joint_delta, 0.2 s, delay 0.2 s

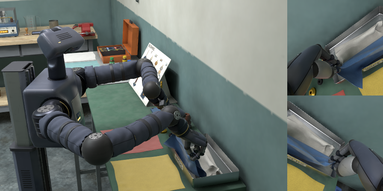R joints 98 52 -95 102 74 -60 40, 597 -200 104, -2 3 -100, 96 27 -1, 0, tips 15 41 123, 25 49 125, 5 41 121, -10 43 56, -22 42 51. L joints 96 18 -90 103 60 -95 100, 538 6 104, -1 -3 -100, -96 -27 2, 0, tips 17 -42 125, 25 -51 126, 6 -46 123, -10 -43 56, -22 -42 51. Torso joints 616. Base. Camera 479 -1404 843, -5 93 -37, 100 5 -2

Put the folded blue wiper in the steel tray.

R493487500481498507495500t507539476i491477488m498489492r500500500l501499501 L494503496487492512489500t505456473i491523488m498516489r500500500l500500500 B500500500
